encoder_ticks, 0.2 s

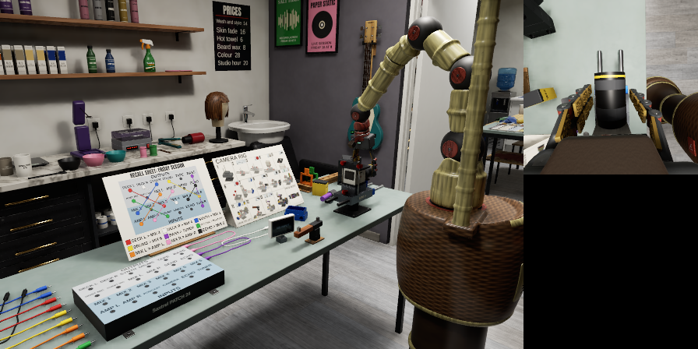R joints 23 2 42 98 -24 37 93, 472 -260 171, -3 -26 -97, -99 11 0, 74. Torso joints 245. Base. Camera -240 1340 629, 61 -74 -27, -77 -64 -1
2307,2066,2521,3158,1769,2471,3104,74,245,0,0,2048

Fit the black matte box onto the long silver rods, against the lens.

2306,2064,2520,3159,1771,2474,3103,74,245,0,0,2048
